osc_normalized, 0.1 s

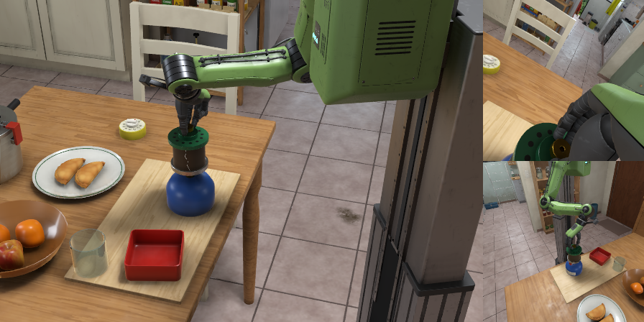R 311 -435 247, 7 -3 -100, -45 -89 0, 22, tips 15 28 124, 24 64 125, 7 65 125, -10 40 66. Base. Camera 412 947 1086, -14 -82 -56, -99 16 1

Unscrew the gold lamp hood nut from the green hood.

[-0.001, 0.002, 0.002, 0.015, 0.035, 0.174, 0.63, 0.000, 0.033, -0.012, 0.006, -0.014, -0.006, 0.000, -0.011, -0.005, 0.000, 0.000, -0.007, 0.000, 0.000, 0.000]
